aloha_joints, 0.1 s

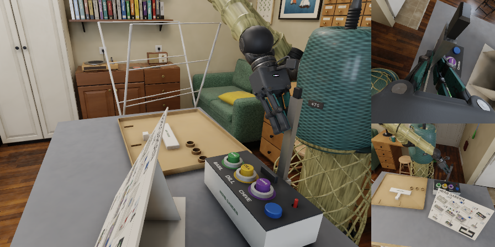R joints 136 22 53 113 -44 -24 -13, 659 149 1079, 18 62 -77, 96 -28 0, 13. Torso joints 567. Base. Camera 1183 454 1317, -55 -74 -39, -80 59 0
[2.376, 0.383, 0.923, 1.979, -0.761, -0.413, -0.233, 0.12, 0.567, 0.000, 0.000, 0.000]

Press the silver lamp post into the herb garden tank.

[2.367, 0.369, 0.898, 1.991, -0.774, -0.374, -0.230, 0.00, 0.567, 0.000, 0.000, 0.000]
